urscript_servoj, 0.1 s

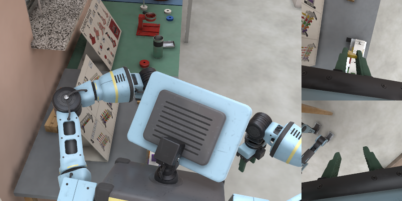R joints -36 120 83 123 106 -95 11, 417 -269 193, 0 -1 -100, 79 -62 1, 54. L joints 146 28 -101 91 -88 83 68, 608 143 237, 36 5 -93, 11 -99 -1, 20. Torso joints 344. Base. Camera -515 -68 1316, 72 13 -68, 20 -98 2
servoj([-0.6217, 2.0883, 1.4516, 2.1534, 1.8557, -1.6576, 0.1920]) # right
rq_move(131) # right
servoj([2.5461, 0.4973, -1.7712, 1.5830, -1.5417, 1.4434, 1.1817]) # left
rq_move(209) # left
set_torso([0.344])
set_base([0.000, 0.000, 0.0000])

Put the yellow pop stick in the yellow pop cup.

servoj([-0.6217, 2.0881, 1.4518, 2.1543, 1.8561, -1.6572, 0.1926]) # right
servoj([2.5153, 0.4329, -1.7722, 1.5575, -1.5630, 1.4231, 1.2270]) # left
rq_move(232) # left
set_base([0.000, 0.000, -0.0003])
